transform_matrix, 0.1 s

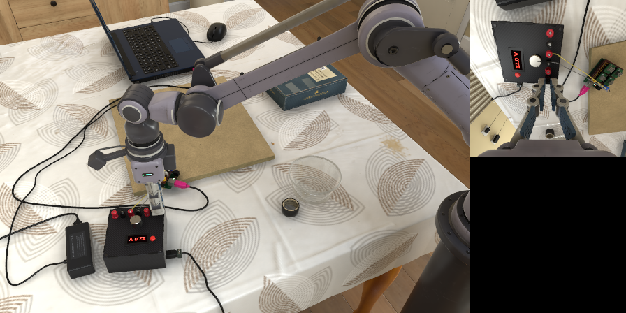R 577 110 82, 0 0 -100, 47 -88 0, 9. Camera 242 555 715, 26 -68 -69, -93 -36 -1
matrix: 0.882 0.471 -0.001 0.577 0.471 -0.882 0.004 0.110 0.001 -0.004 -1.000 0.082; gripper: 0.009

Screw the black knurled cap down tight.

matrix: 1.000 -0.011 -0.003 0.576 -0.011 -1.000 0.004 0.114 -0.003 -0.003 -1.000 0.082; gripper: 0.006
